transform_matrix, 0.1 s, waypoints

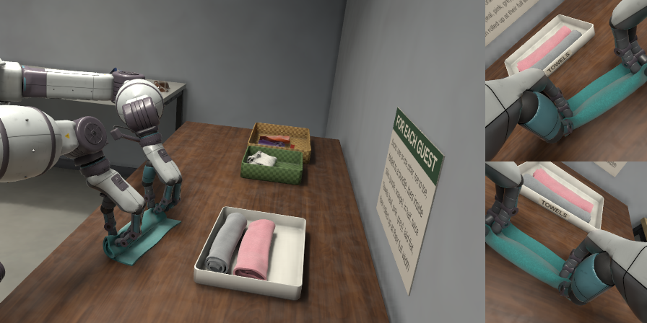R 714 -148 851, -18 5 -98, 98 -9 -19, 4, tips 22 46 152, 30 71 154, 6 70 153. L 747 32 852, -19 0 -98, -95 26 18, 2, tips 22 -47 152, 29 -70 154, 6 -69 153. Base. Camera 1093 -1069 1402, -10 94 -33, 99 14 9
right matrix: 0.101 0.978 -0.183 0.714 0.994 -0.093 0.050 -0.148 0.032 -0.187 -0.982 0.851; gripper: 0.004; thumb: 0.022 0.046 0.152; index: 0.030 0.071 0.154; middle: 0.006 0.070 0.153
left matrix: -0.258 -0.948 -0.187 0.747 -0.965 0.262 0.003 0.032 0.046 0.181 -0.982 0.852; gripper: 0.002; thumb: 0.022 -0.047 0.152; index: 0.029 -0.070 0.154; middle: 0.006 -0.069 0.153
base: 0.000 0.000 0.000

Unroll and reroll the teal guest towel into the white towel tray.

right matrix: 0.105 0.953 -0.283 0.723 0.993 -0.083 0.088 -0.150 0.060 -0.290 -0.955 0.854; gripper: 0.000; thumb: 0.022 0.055 0.149; index: 0.030 0.065 0.152; middle: 0.006 0.068 0.153
left matrix: -0.250 -0.921 -0.297 0.755 -0.966 0.260 0.006 0.031 0.072 0.289 -0.955 0.855; gripper: 0.000; thumb: 0.022 -0.056 0.149; index: 0.029 -0.063 0.152; middle: 0.006 -0.068 0.153
